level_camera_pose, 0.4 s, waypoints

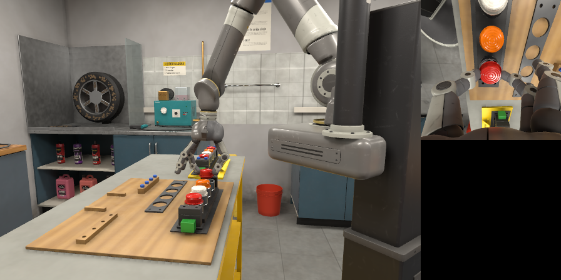R -16 256 997, -5 100 0, -99 -5 16, 40, tips 0 -33 175, 30 95 176, 0 30 177, -30 95 177. Base. Camera 369, 0 15 99, 100 1 0
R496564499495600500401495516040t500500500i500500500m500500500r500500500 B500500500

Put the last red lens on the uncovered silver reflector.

R496564499495600500401495516025t500511497i500501500m500483495r500501499
